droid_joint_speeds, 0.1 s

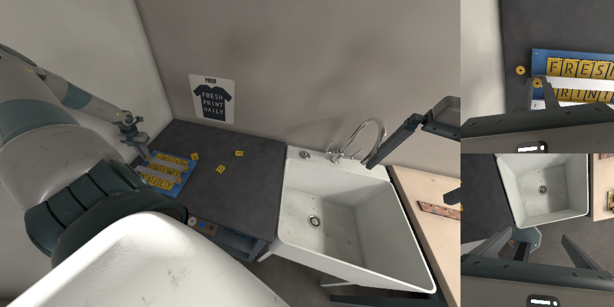R joints 115 36 -93 114 -67 92 -102, 504 -138 416, 0 0 -100, 0 -100 0, 128. L joints 7 104 -65 88 -63 35 8, 256 778 47, 1 0 -100, 55 -84 0, 23. Torso joints 862. Base. Head 39 48. Camera 116 52 705, 52 42 -75, 63 -78 0

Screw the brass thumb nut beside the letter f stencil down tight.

[0.00, 0.00, 0.00, 0.00, 0.00, 0.00, 0.00, 0.00, 0.28, -0.04, -0.17, -0.02, -0.09, 0.11, -1.88, 0.90, 0.000, 0.000, 0.000, 0.00, 0.00, 0.00]
